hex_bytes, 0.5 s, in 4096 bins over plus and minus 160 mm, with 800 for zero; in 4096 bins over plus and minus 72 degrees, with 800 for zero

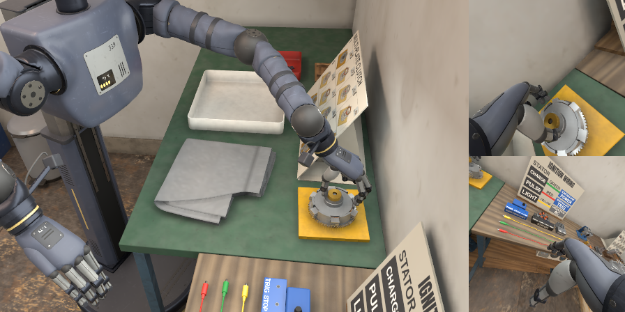R -299 653 443, 0 100 0, 87 0 -49, 96, tips 15 -12 123, 21 106 124, 4 106 125, -13 107 122, -28 104 102. L 237 773 735, 0 100 0, -95 0 32, 62, tips 15 -6 124, 23 -82 126, 6 -83 125, -10 -40 66, -22 -40 60. Camera 1705, -2 65 76, 100 4 0

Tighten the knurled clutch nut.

8008018008008008010008008008008008008008008008008008008008008008007FE83A7F97FD8037058F98087CA7FA800800800800800800800800800800800800
